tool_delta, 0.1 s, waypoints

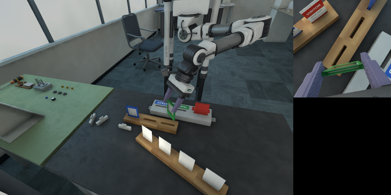R 67 397 442, -40 90 -17, -39 0 92, 61. Base. Camera 523, -6 62 78, 100 9 0

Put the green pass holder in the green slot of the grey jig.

R496504498492500518493 B500500500
